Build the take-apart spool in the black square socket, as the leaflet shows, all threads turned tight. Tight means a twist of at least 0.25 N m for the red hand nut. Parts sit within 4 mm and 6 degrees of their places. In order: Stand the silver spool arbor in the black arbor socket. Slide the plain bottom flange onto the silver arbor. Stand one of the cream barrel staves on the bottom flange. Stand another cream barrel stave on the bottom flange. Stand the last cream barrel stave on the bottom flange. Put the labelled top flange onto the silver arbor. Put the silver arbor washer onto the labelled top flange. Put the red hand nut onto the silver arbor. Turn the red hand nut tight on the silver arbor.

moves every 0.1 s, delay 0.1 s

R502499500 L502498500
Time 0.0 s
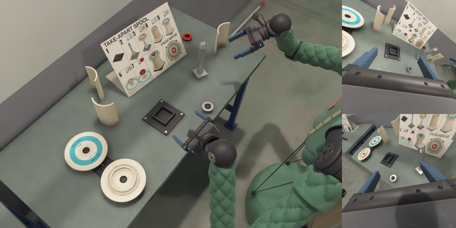C557 R566745491415551488494513599110e674812552 L512741392452546574568466565110e558821288

hold
L501497500
Re503500498 L501495500e500497501
L501493500e500495501
Re507499497 L502492500e501494501
Re508499497 L502491501e500493502
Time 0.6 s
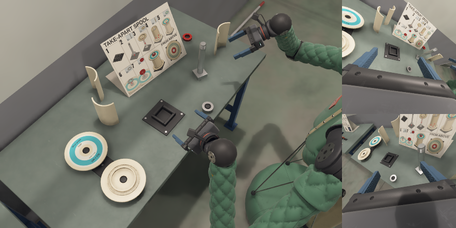C557 R566745491415551488494513599110e675811552 L512739392452546575568465565110e557820288

R501499501e509498496 L502489501e500491502
Re510497496 L501487500e500489501
R501500500e511496495 L501486500e500488501
Re512496495 L502485500e499487501
Re513495494 L502483500e499485501
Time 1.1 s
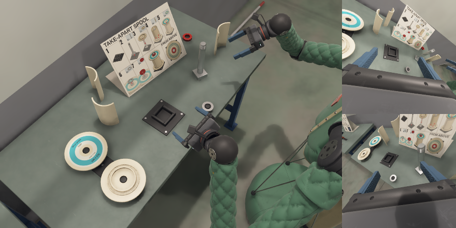C557 R566745491415551488494513599110e679809550 L512734392452546575568465565110e558815288

Re515494494 L502481500e500483501
Re516492493 L501480500e500482502
Re516492493 L501480501e500482502
Re517491493 L502479501e500481501
Re517490492 L502478500e500480501
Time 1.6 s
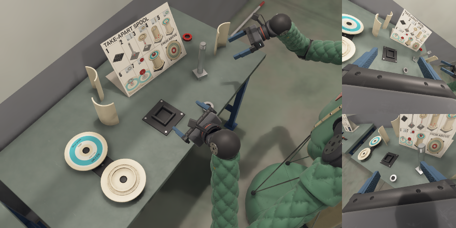C557 R566745491415551488494513599110e688804547 L512723392452546574568465565110e558804288

Re518489492 L502477500e500479501
Re518488492 L501476500e499478501
Re518488492 L501475500e499477501
Re517488492 L502476500e498478501
Re516487492 L502474500e497477502
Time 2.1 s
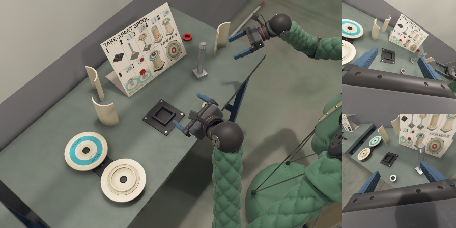C557 R566745491415551488494513599110e696799544 L512713392452546575568465565110e558795288

Re516487492 L502474501e497477502
Re516486492 L501474501e497476501
Re515486492 L501475500e498476500
Re514486492 L502475500e497477501
Re514485492 L502476500e498478502
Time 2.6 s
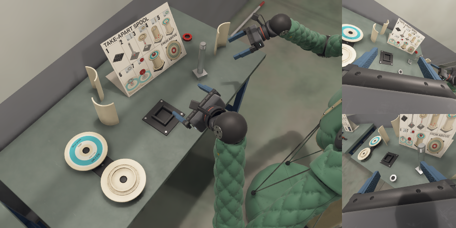C557 R566745491415551488494513599110e706790539 L512699392452546574568465565110e556779288

Re514485492 L502477500e500479502
Re514483492 L501476500e499478501
Re513484493 L502477500e500479501
Re512484493 L502477501e499479501
Re512483493 L502477501e499478502
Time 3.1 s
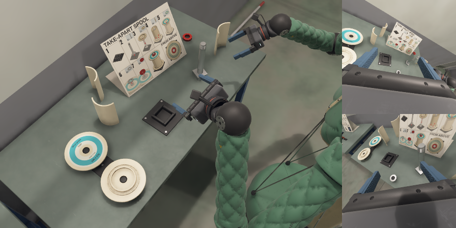C557 R566745491415551488494513599110e713783535 L512689392452546575568465565110e556770288

Re511482493 L501477500e500478502
Re511483493 L502478500e501480501
Re510483493 L502478500e501480501
Re509483493 L502480500e502482502
Re509482493 L501481500e503482502
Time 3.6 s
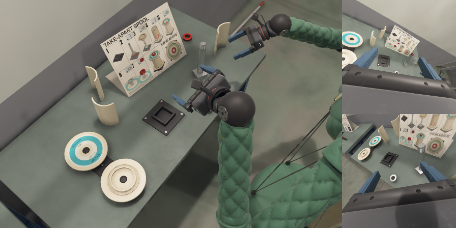C557 R566745491415551488494513599110e721773531 L512677392452546575568466565110e557757288

R502498500e507484494 L502483501e502484502
Re505486495 L502484501e500485502
R501498501e503489497 L502485500e499487502
Re502490497 L502486500e498488501
Re502492497 L502488500e498489501
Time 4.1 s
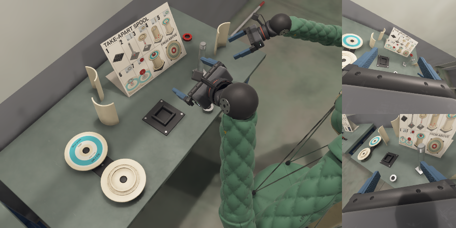C557 R566745491415551488494513599110e725766528 L512670392452546574568465565110e558750288

Re501493498 L502489501e498491502
L502490500e498492502
L502492500e499494502
R502498500 L502494500e499496501
hold
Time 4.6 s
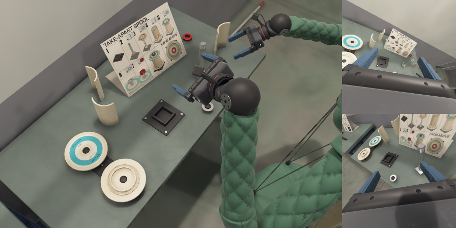C557 R566745491415551488494513599110e726763527 L512666392452546574568465565110e558747288

hold
hold
R497502507501499500495
R492506514502498499481
R485511526504497498500
R479515535506496497467
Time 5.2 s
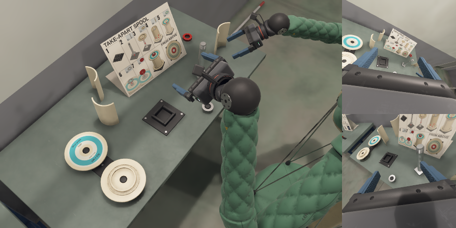C557 R563747495416552488492511599100e724760531 L512666392452546574568465565110e558746288

R476518540507495497500
R476518540507495497495e480480526
R482513530505496498500
R489507521504497498500
R497503509502499499500
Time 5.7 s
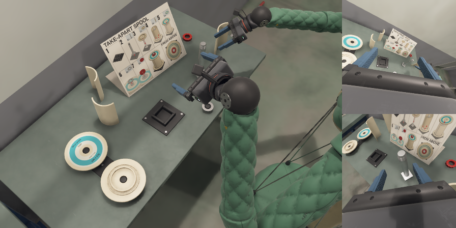C557 R551756513419558487485501599072e717752542 L512666393452546574568466565110e558746288

R500499503
hold
hold
hold
hold
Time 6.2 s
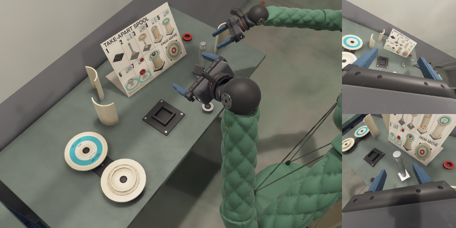C557 R551757514420558487484500599072e717752542 L512666392452546574568466565110e558746288

hold
R502498499
R503497499 L502498500
hold
hold
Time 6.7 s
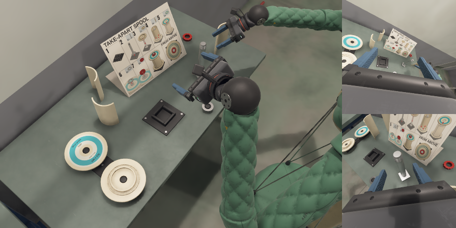C557 R551756514420558487484500599072e717752542 L512666392452546574568466565110e558746288

hold
R498504500
R493510499
R487520498
R483526497
R480529496
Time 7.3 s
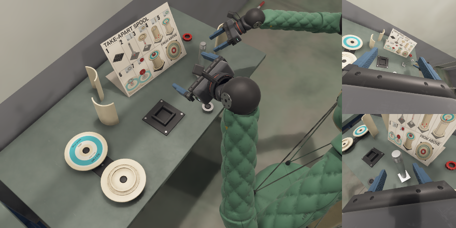C557 R547763514420558487484500599072e714754540 L512666392452546574568466565110e558746288

R480525496
R480521496
R482517497
R484512497
R489507499
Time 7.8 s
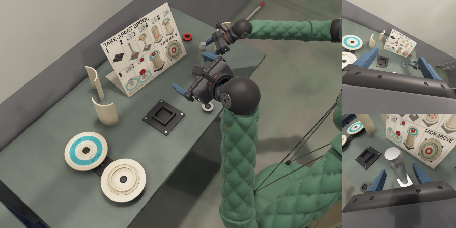C557 R536775512420558487484500599072e705760534 L512666392452546574568465565110e558746288

R494503499
hold
hold
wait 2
R501499500500500500460
R501499500500500500460
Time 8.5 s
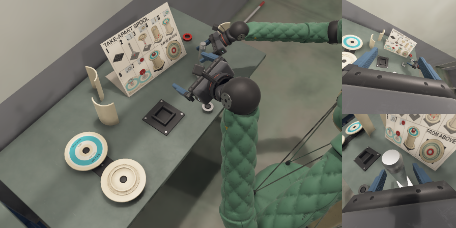C557 R533777511420558487484500599072e702761532 L512666392452546574568466565110e558746288

R501499500500500500460
R502499500500500500460
R502498500500500500466
hold
hold
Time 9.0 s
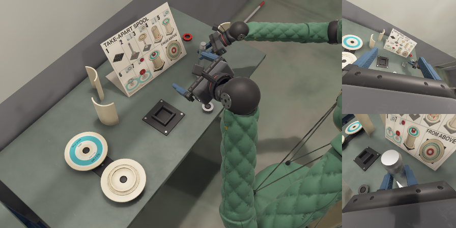C557 R533777511420558488484500599031e702761532 L512666392452546574568465565110e558746288

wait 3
R502491500
R501483499
R496471493500498501500
R491467483500497501500
R482474471500495501500e468498500
R475486461500493501500e462501495
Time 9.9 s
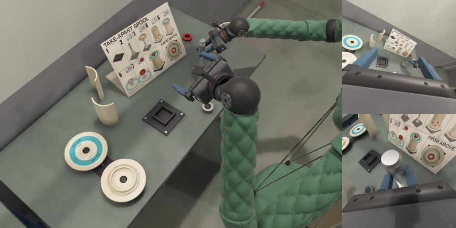C557 R531768508420559486482500598031e698760534 L512666392452546574568466565110e558746288

R471493456500492501500
R472495455500492500500
R472495456500492500500
R472493455499491500500
R472494456500491500500
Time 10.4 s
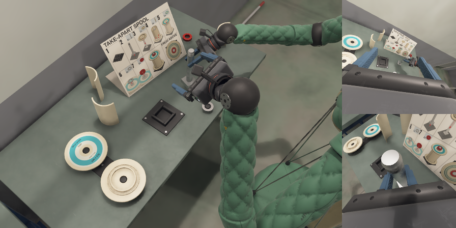C557 R515765484423559474468500595031e674761527 L512666392452546574568465565110e558746288

R472494457500492501500
R472495456500492501500
R473495456500492500500
R472493457500492500500
R473495457500492500500
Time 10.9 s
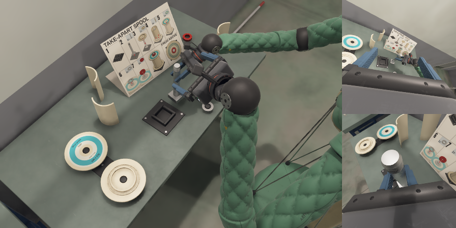C557 R499763461428559463454500589031e654760518 L512666392452546574568465565110e557746288

R474497459500493500500
R478500464500494500500
R487506477500496501500
R496510491
R502508501
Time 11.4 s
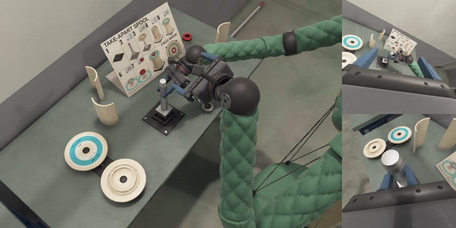C557 R487766443432558456445499583031e642758510 L512666392452546575568465565110e557746288

hold
hold
hold
hold
R501497501499499500500
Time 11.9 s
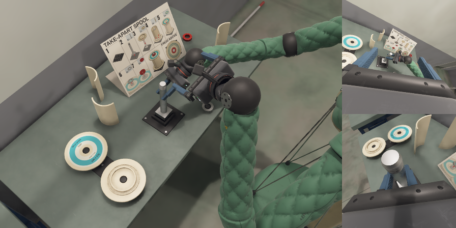C557 R487768444432558456445500583031e642758510 L512666392452546574568466565110e557746288

R501499502
R501501503
R501502502500500500500
R501502501
R502502500
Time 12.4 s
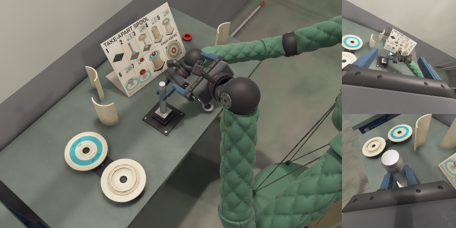C557 R487769444433558454444500583031e642758510 L512666392452546574568465565110e557746288

R502502500
R502502500
R502502500
R502502501
R502502501
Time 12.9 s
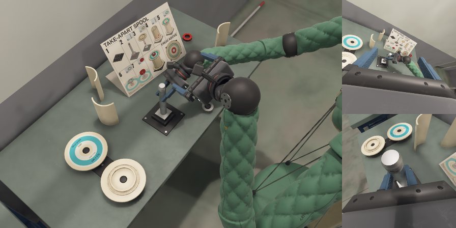C557 R487772444433558454444500583031e642759510 L512666392452546574568465565110e557746288

R502502500
R502503500
R502502500
R502502501
R502501500
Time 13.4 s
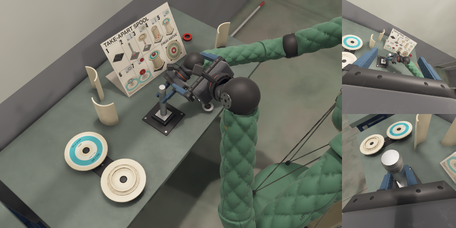C557 R487775444433558454444500583031e643759509 L512666392452546574568465565110e557746288

R502502501
hold
R501497501500500500500
hold
hold
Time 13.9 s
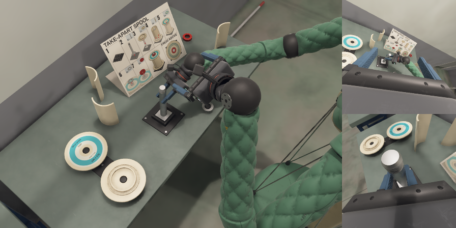C557 R487775444432558455444500583031e643759509 L512666392452546574568466565110e557746288

hold
hold
hold
R502499500500500500531
hold
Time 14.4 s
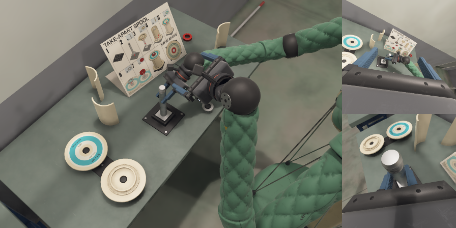C557 R487775444433558455444500583031e643759509 L512666392452546574568465565110e557746288

hold
hold
hold
hold
hold
hold
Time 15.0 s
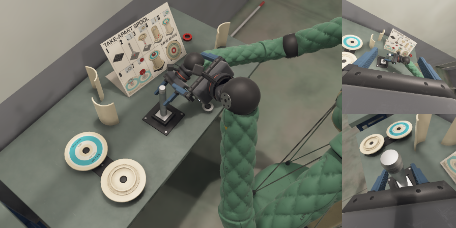C557 R487775444433558455444500583062e643759509 L512666392452546574568465565110e557746288

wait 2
R507492504 L494498498497498502500
R513486508 L484500496494496503497
R519479513 L475513493490493504500e499490487
R524475517 L470529491488492505493e510498485
R528475523 L471540492489492506500e520507485
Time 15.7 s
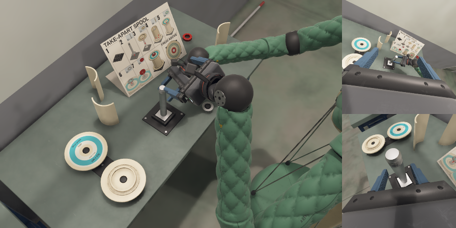C557 R493768449433558455444500583062e648759515 L502672390444552564563478574103e557742282

R530479530500499500497 L474546492491493505496e526512486
R531488538 L479550493492494504500e529515489
R531495545 L481552494492494504496e529516491
R530500548499498500500 L482552495493495504500e525504481
R530500549500498500496 L483552495493495503496e521494473
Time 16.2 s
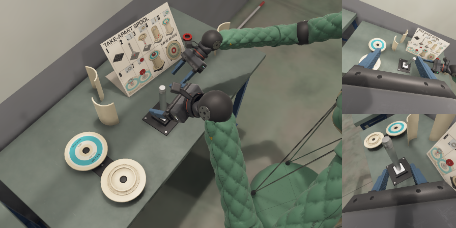C557 R509763469433558454443501582059e664755530 L490698386433556549556494582095e572748274

R530500548 L484551494494495503500e515485470
R531501548500499500497 L486552494494496503496e512487476
R532501549500498500500 L486553494494496503500
R530500549 L486551496494496503496e513510502
R530501549500498500500 L486551497494496503500e514516509
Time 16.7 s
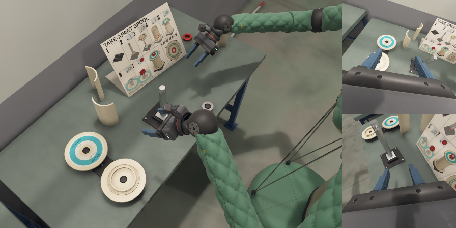C557 R524763494434559452441500581052e684748544 L481726384427557538550506587083e581745264

R530501549500498500496 L485552496494496503496e513517510
R531501550 L485552495494496503500e511514509
R531501548500499500500 L486552494494496503496e500501501
R530500548 L486551495495495503500e498500502
R530501548500499500495 L486551494495495503496e502510511
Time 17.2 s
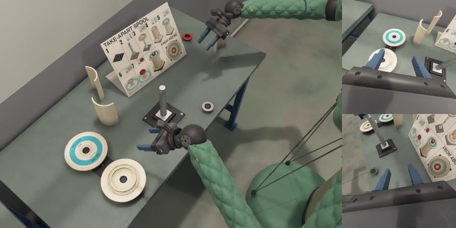C557 R538764517436559451440500580048e698742552 L474751382422557527544517588075e586749265

R530500549500498500500 L486551495494496503500e507519519
R531500549 L486551496494496502496e507521522
R531501549500499500500 L486550496494496502500e506521523
R530501548500499500496 L487546496495496503500e506520523
R530501547500498500500 L491536496496497502500e504515519
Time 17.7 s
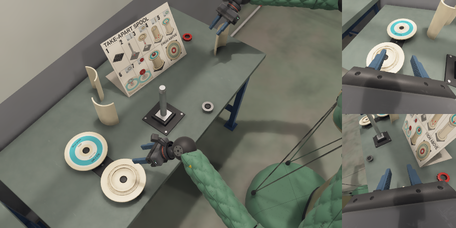C557 R555765545437559450438500578039e716733558 L465781379418555515535529589067e590758273

R528500544 L494523497498498501500e502510515
R522500533 L497510498499499501500
R514499522 L500503499
R507499509
hold
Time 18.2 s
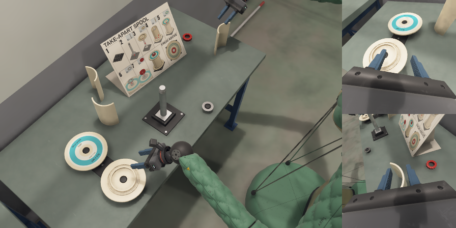C557 R565766561437559449437500577039e723729560 L463788379417554512533531589067e592760276

R501499499
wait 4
R500498499
R499498498 L501498498
hold
L501498498
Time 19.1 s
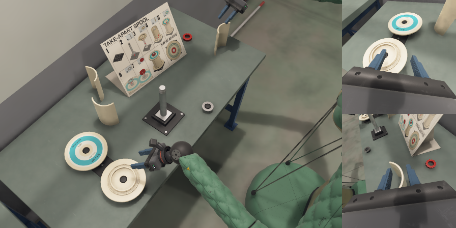C557 R565766561437559449437500577039e722729560 L463787378417554512533531589067e592760276

hold
hold
L497503500
L492509502
L487514504
L485517505
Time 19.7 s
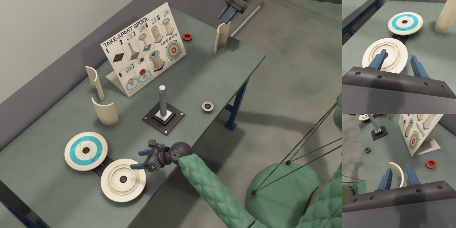C557 R565766561437559449437500577039e722729560 L461790379417554512533531589067e590761278

L484519504e491508518
L486519504e492508518
L490517503e494506515
L495514501e496505512
L499511499e498504509
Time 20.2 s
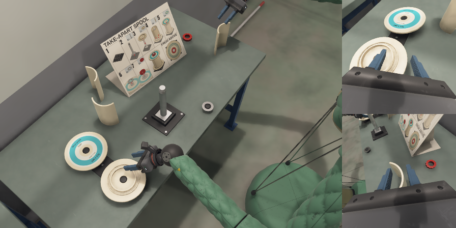C557 R565766561437559449437500577039e723729560 L454800381417554512533531589067e588764285

L500509499e499504508
L500505499e498502506
Le497502505
hold
L501498499500500499460
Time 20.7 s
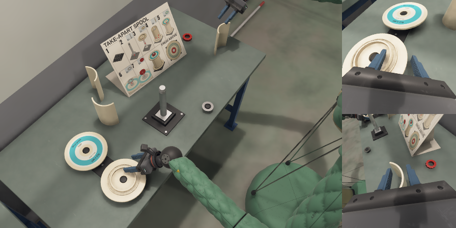C557 R565766561437559449437500577039e723729560 L453804381417554512533531589067e589765286

L501498499500500499460
L501499499500500500460
L501499499500500500460
L501499499500500500490
L500499499500500500490
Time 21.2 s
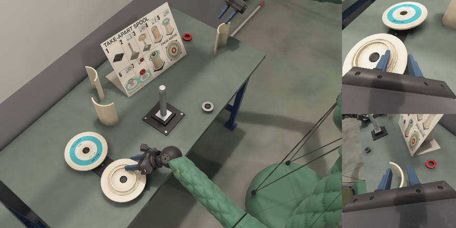C557 R565766561437559449437500577039e723729560 L454803381417555512534531589047e588764285

L500499499500500500490
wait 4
L501492499
L502483500e496498501
L503472504500501501500e494496500
L507464509500502501500e491495499
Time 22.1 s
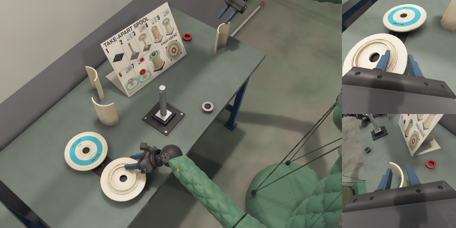C557 R565766561437559449437500577039e723729560 L454798382417555513534531589047e588763284

L513457518500503501500e488494499
L517454526499505501500e486494502
L519452530499506501500e484494505
L519454530500506500500e483495506
L520453531500506500500e478493507
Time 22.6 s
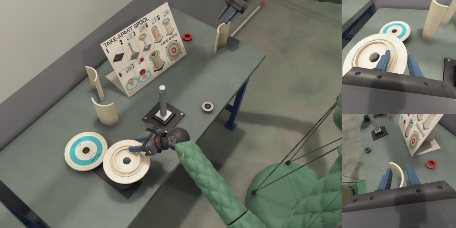C557 R565766561437559449437500577039e723729560 L462775395418555519541531586047e582760283

L520454531500506500500e467482501
L520454532500507500500e466481503
L521456532499507500500
L523460536500507500500
L525463538500507501500e472492519
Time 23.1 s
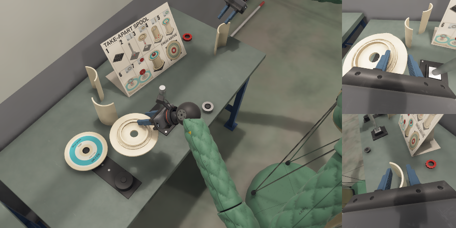C557 R565766561437559449437500577039e723729560 L473753413421555528550531581047e569754286

L526468541500508501500e469488519
L528473544500509501500e473494525
L530483547500510500500e483505533
L531492548500510500500e488509536
L532500548500509500500e482499530
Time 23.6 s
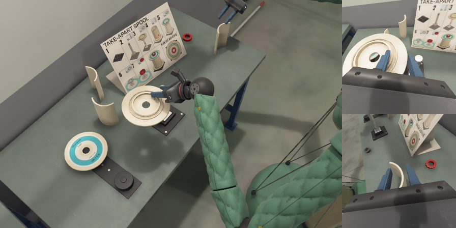C557 R565766561437559449437500577039e723729560 L486742434426555539561531573047e559752295

L532506548500509500500e483498529
L531509547500509500500e491506533
L528512542500509500500e499513533
L519514526
L508515510500502501500
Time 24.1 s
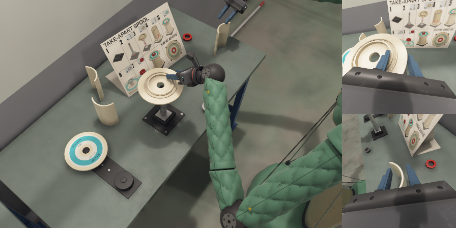C557 R565766561437559449437500577039e723729560 L502748459433555550572531563047e555756312

L502510501500501501500
hold
hold
hold
hold
L501502498
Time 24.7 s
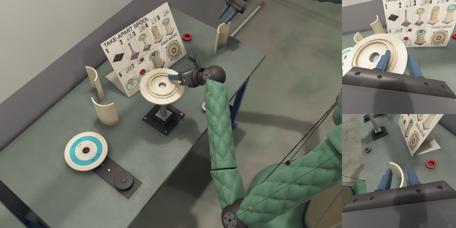C557 R565766561437559449437500577039e723729560 L502751459433555550572531562047e556756312

L500507498
L500511498
L500515498
L500525498e509507501
L500535498e513510501
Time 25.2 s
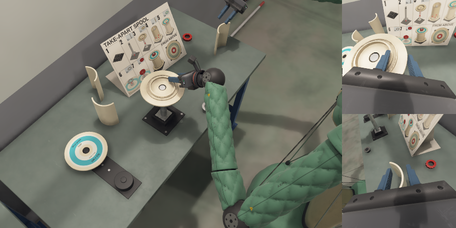C557 R565766561437559449437500577039e723729560 L502756459433555550572531562047e557757311

L501542498e515511500
L501545498e515511501
L501545498e515511502
L501546498e515511504
L501546498e514511505
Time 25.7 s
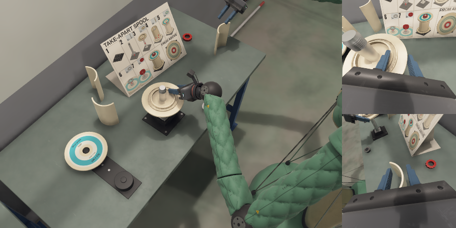C557 R565766561437559449437500577039e723729560 L502780459433555550572531562047e567763309

L501545498e514510507
L500540498e512509507
L501536498e510508508
L501524499e506507508
L500513499e503504507
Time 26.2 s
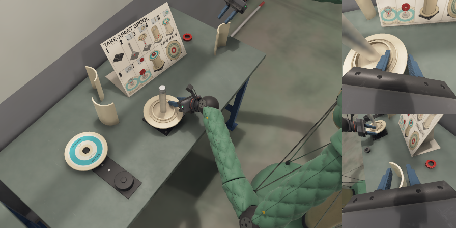C557 R565766561437559449437500577039e723729560 L502800459433555550572531562047e573767309

L500504498e500502505
Le499500504
hold
hold
L500500499500500499515
